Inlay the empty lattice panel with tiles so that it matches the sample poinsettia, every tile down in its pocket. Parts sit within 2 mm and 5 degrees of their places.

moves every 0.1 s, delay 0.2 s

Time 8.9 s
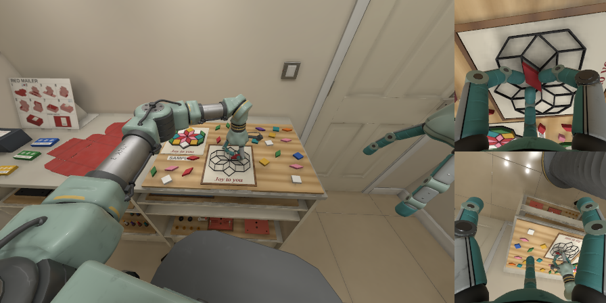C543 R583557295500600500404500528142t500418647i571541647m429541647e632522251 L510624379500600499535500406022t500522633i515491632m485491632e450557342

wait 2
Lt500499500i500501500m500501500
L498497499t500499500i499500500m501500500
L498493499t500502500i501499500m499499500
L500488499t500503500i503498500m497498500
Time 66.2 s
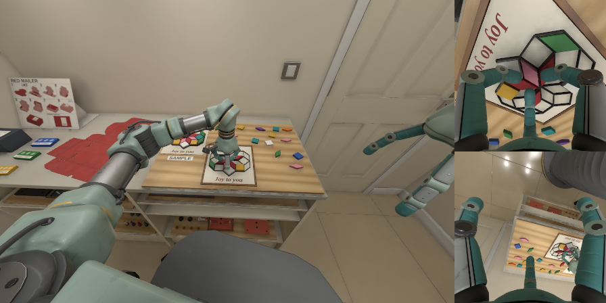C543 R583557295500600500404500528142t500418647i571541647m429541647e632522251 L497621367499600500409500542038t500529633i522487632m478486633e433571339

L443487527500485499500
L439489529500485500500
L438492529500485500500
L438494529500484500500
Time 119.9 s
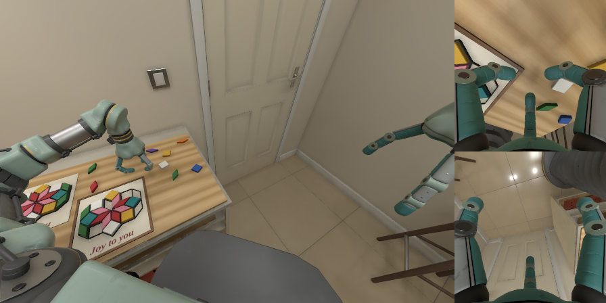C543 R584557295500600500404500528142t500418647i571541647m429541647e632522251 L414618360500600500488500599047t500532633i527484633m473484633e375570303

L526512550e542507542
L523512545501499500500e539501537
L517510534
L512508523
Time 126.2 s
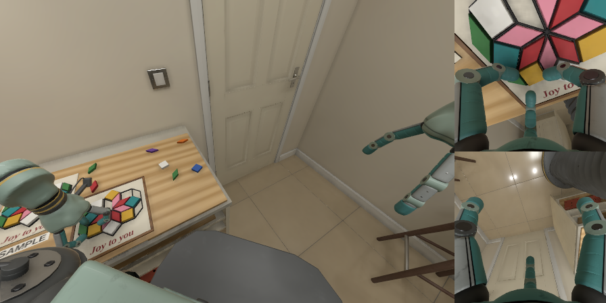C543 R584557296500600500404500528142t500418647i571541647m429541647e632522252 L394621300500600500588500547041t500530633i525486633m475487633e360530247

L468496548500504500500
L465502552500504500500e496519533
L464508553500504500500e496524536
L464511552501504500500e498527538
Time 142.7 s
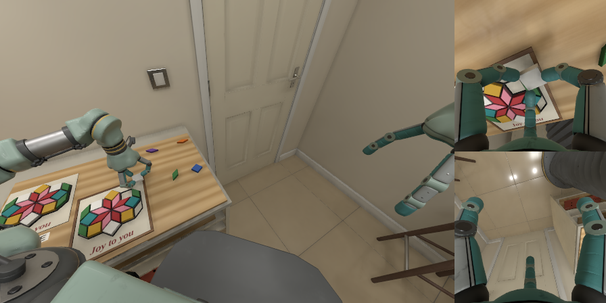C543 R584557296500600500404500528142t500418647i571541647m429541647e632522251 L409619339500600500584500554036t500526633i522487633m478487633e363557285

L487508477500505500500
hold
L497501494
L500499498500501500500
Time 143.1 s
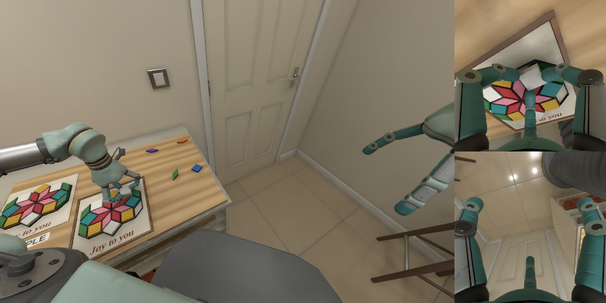C543 R584557296500600500404500528142t500418647i571541647m429541647e632522251 L404622330500600500587500549036t500526633i522487633m478487633e360549276

hold
hold
L500500499
L500503499
L500506499
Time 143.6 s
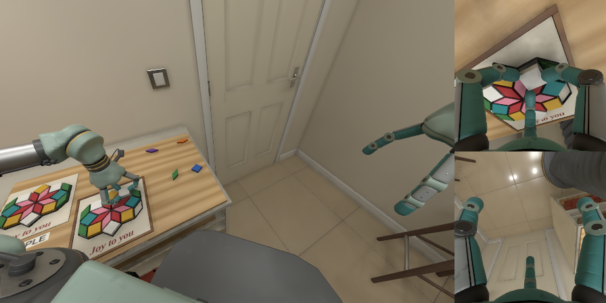C543 R584557296500600500404500528142t500418647i571541647m429541647e632522251 L404623330500600500588500548036t500526633i522487633m478487633e360549276

L500506499
L500504499
hold
hold
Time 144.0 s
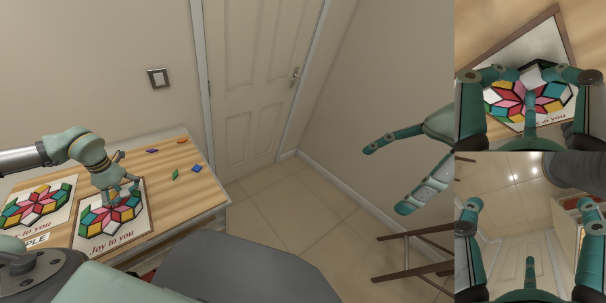C543 R584557296500600500404500528142t500418647i571541647m429541647e632522251 L404625330500600500588500548036t500526633i522487633m478487633e360549276

hold
Lt500499500m502501499
L500497499i499500500m501500500
L500493499t500501500i501500500m499500500
L501488499t500503500i502499500m498499500
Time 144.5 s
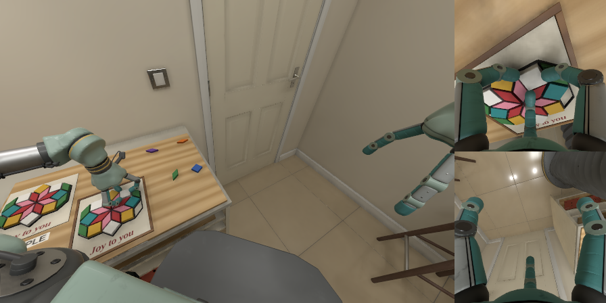C543 R584557296500600500404500528142t500418647i571541647m429541647e632522251 L403625330500600500588500548036t500527633i522487633m478487633e360549276

L507483503500504500500t500504500i503498500m497498500
L516481508500508500500t500502500i503498500m497498500
L529483516500513500500
L541488523500516500500
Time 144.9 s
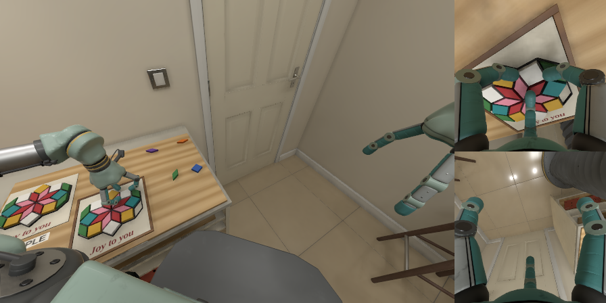C543 R584557296500600500404500528142t500418647i571541647m429541647e633522251 L404621330500600500589500546041t500530633i525486633m475486633e361550277

L549496529500517500500
L553502531500517500500
L554508532500517500500
L553511531500517500500
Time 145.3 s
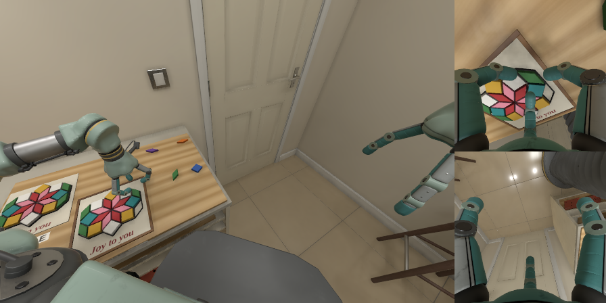C543 R584557296500600500404500528142t500418647i571541647m429541647e632522251 L418618338500600500596500529044t500530633i526485633m474485633e368563293

L550512528501517500500
L544512525501517500500
L534510519501515500500
L523508513500513500500
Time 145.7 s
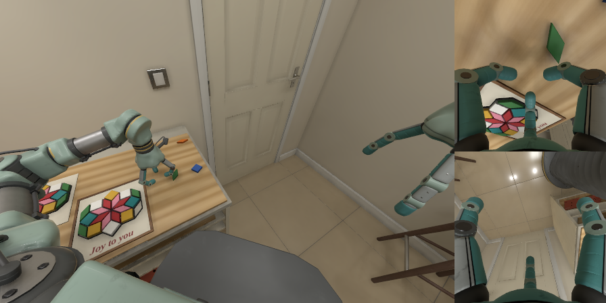C543 R583557295500600500404500528142t500418647i571541647m429541647e632522251 L435622349500600499600500509044t500530633i526485633m474485633e380573309

L512504506
L505501502501504500500
hold
hold
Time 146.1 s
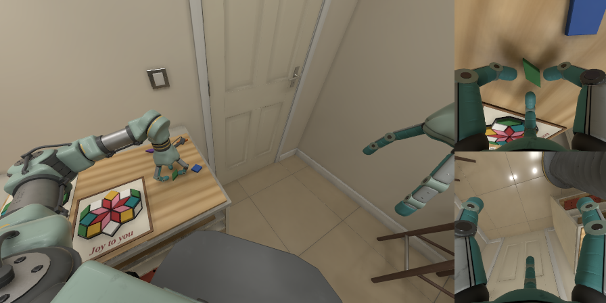C543 R583557295500600500404500528142t500418647i571541647m429541647e632522251 L443625353500600499600500495044t500530633i526485633m474485633e385575314

hold
hold
hold
L499499499
hold
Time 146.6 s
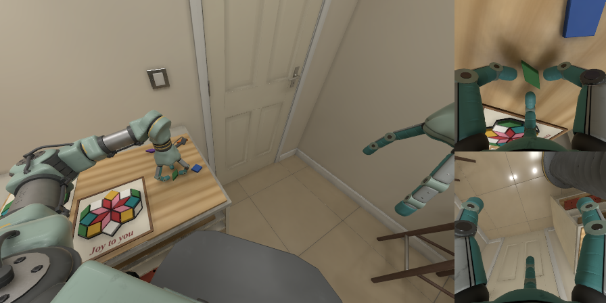C543 R583557295500600500404500528142t500418647i571541647m429541647e632522251 L443625354500600500600500495044t500530633i526485633m474485633e385575314

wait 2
L500502500t500494500i496502500m504502500
L500505500t500493500i495502500m505503500
L500505500i495502500
Lt500497500i495503500m505503500
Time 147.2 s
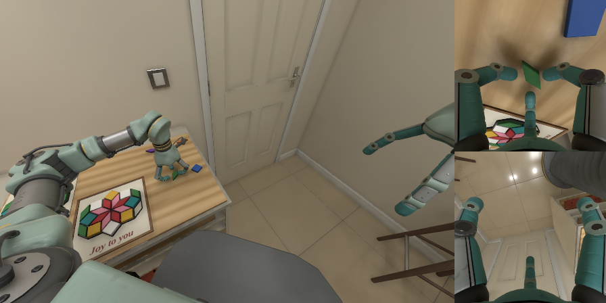C543 R583557295500600500404500528142t500418647i571541647m429541647e632522251 L443626354500600500600500495037t500525633i523486633m477487633e385575314

Lt500498500i496503500m505503500
Lt500498500i496503500m505503500
L500499499t500497500i495503500m505503500
Lt500497500i495503500m505503500
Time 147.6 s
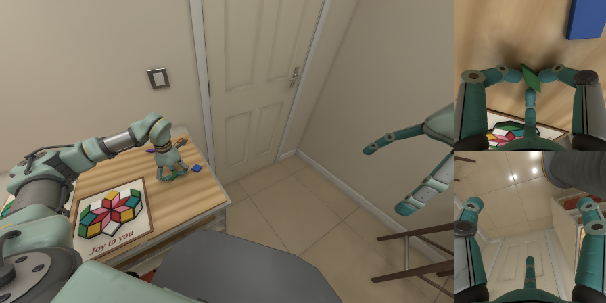C543 R583557295500600500404500528142t500418647i571541647m429541647e632522251 L443627354500600500600500495026t500522633i518490633m482490633e385575314

Lt500501500i499500500m501501499
Lt500499498i497502497m504503496
hold
Lt500497499m504503498
Li498502499m503503499
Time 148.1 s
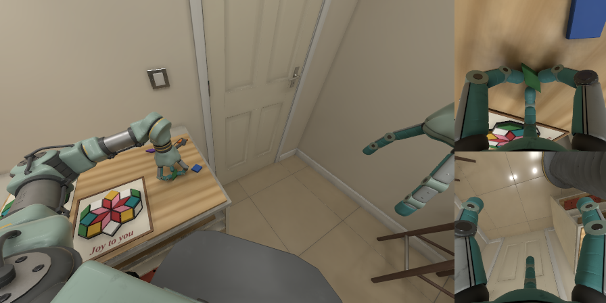C543 R583557295500600500404500528142t500418647i571541647m429541647e632522251 L443627354500600500600500495023t500522633i515491633m484490633e385575314

L500498499m502503499
L500494499i499503499
L500489498500499500500
L496483493500498500500
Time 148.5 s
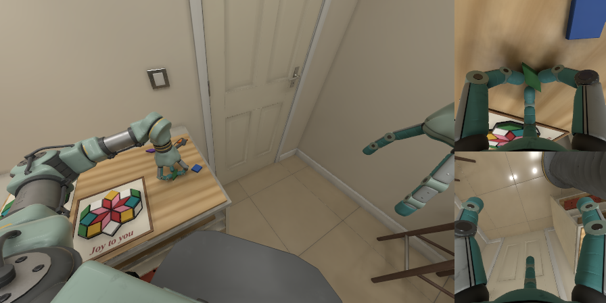C543 R583557295500600500404500528142t500418647i571541647m429541647e632522251 L443627354500600500600500495022t500522633i515490632m485490633e385575314

L491480485500497500500
L483481472500497500500
L477483461500496500500t500496498m501504499
L472487453500495500500
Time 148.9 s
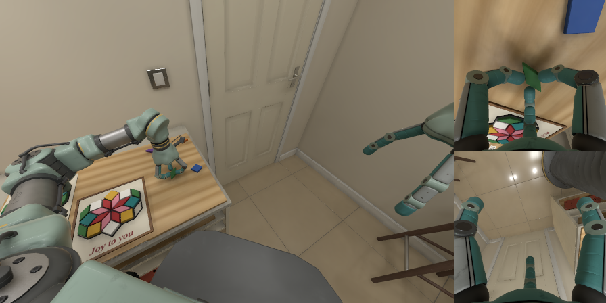C543 R583557295500600500404500528142t500418647i571541647m429541647e632522251 L441622351500600500600500498022t500522633i515491632m486491633e382572312

L470490450500495500500
L469496449499495500500
L469502449499496500500
L472508452499495500500
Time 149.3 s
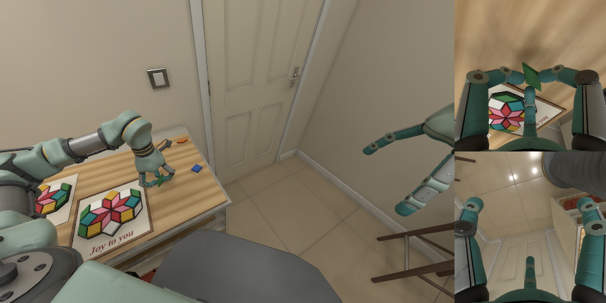C543 R583557295500600500404500528142t500418647i571541647m429541647e632522251 L432618336500600501600500503022t500522633i515491632m485491633e371566298

L475510458500495500500
L481510468500496500500
L487508477500497500500
L493505487
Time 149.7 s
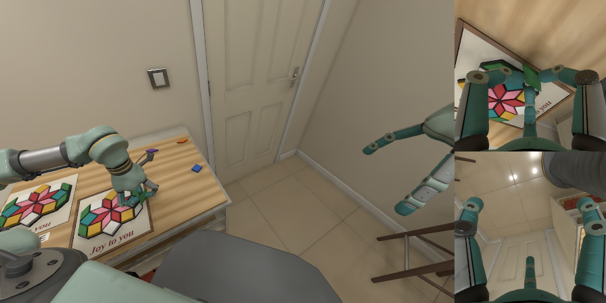C543 R584557296500600500404500528142t500418647i571541647m429541647e632522251 L422621321500600500600500509022t500522633i515491632m485491633e362555283

hold
hold
hold
L500500499500499500500
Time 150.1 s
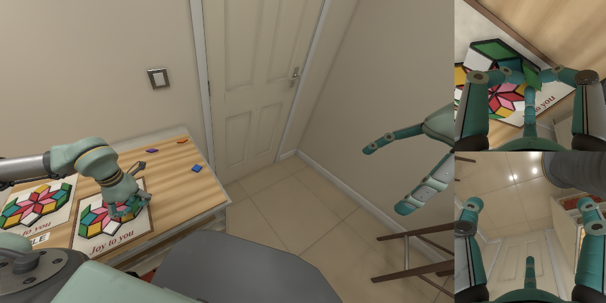C543 R584557296500600500404500528142t500418647i571541647m429541647e632522251 L420623317500600500599500510022t500522633i515491632m485491633e361552280

L500502499
L500505499
L501506499
L500505499
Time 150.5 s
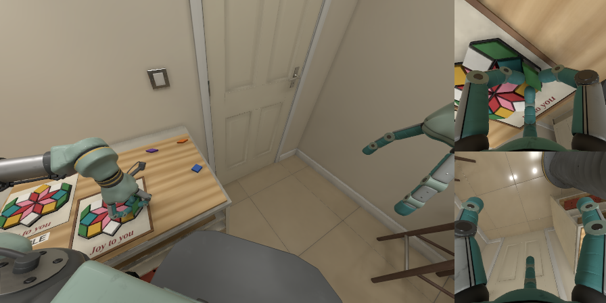C543 R584557296500600500404500528142t500418647i571541647m429541647e632522251 L420624317500600500599500511022t500522633i515491632m485491633e361552280

hold
hold
hold
Lt500498499i500501500m500502500
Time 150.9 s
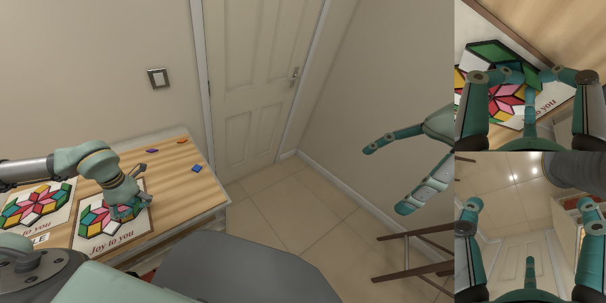C543 R584557296500600500404500528142t500418647i571541647m429541647e632522251 L420625317500600500599500511022t500522633i515491632m485491633e361553280

L500497499t500500499i500500501m501500500
L500493499t500502500i501499500m499499500
L500488499t500503500i503498500m497498500
L500484501t500506500i507496499m492496499
L499481505t500509500i511494500m488494500
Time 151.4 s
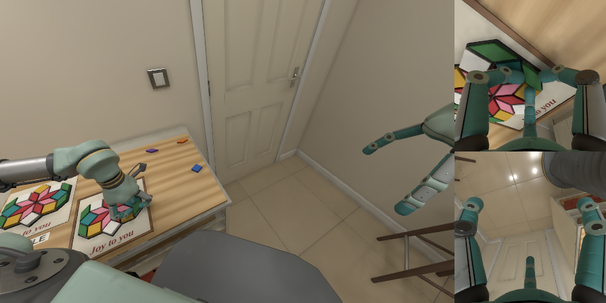C543 R584557296500600500404500528142t500418647i571541647m429541647e632522251 L420624317500600500599500511023t500523633i515491633m485490633e361552280

L497472512m490495500
L496464517t500504500
L495457521i503499500
L494454521
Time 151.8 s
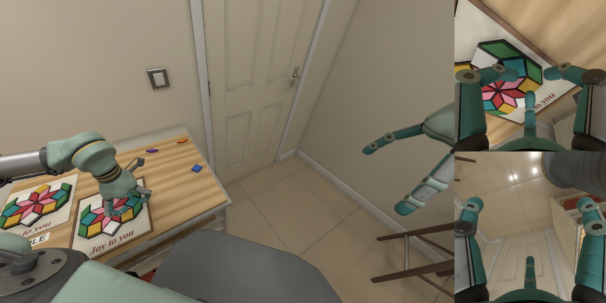C543 R584557296500600500404500528142t500418647i571541647m429541647e632522251 L419617320500600500599500511045t500532633i525485632m474485633e361552280

L495456519
L495460517
L497470513
L498479509
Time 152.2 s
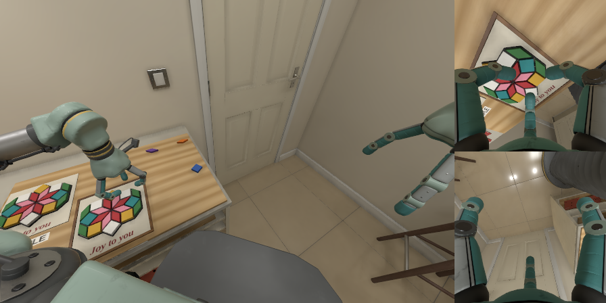C543 R584557296500600500404500528142t500418647i571541647m429541647e632522251 L417602327500600500599500511048t500532633i527484632m473484633e363554284

L499488504
hold
hold
hold
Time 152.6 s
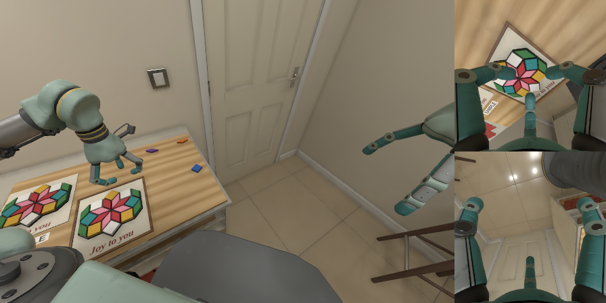C543 R583557296500600500404500528142t500418647i571541647m429541647e632522251 L416595330500600500599500511048t500532633i527484632m473484633e364555287

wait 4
L501500498
hold
hold
hold
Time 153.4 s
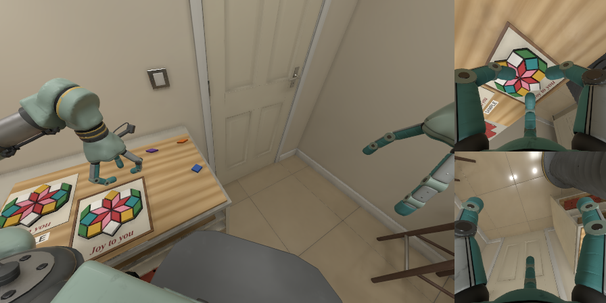C543 R584557296500600500404500528142t500418647i571541647m429541647e632522251 L416596330500600500599500511048t500532633i527484632m473484633e364555287

hold
hold
hold
hold
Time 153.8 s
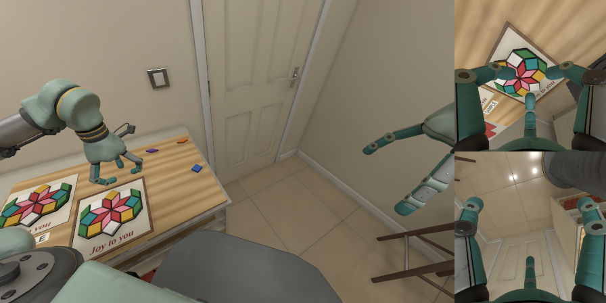C543 R584557296500600500404500528142t500418647i571541647m429541647e632522251 L416596330500600500599500511048t500532633i527484632m473484633e364555287

hold
hold
hold
hold
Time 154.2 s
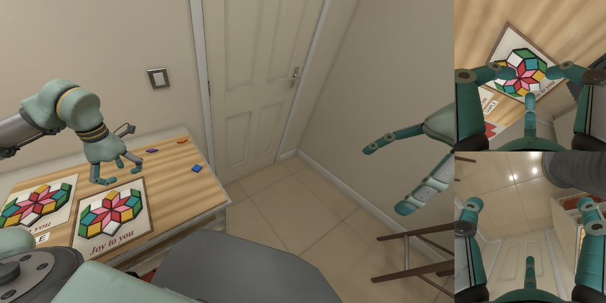C543 R584557296500600500404500528142t500418647i571541647m429541647e632522251 L416596330500600500599500511048t500532633i527484632m473484633e364555287

done
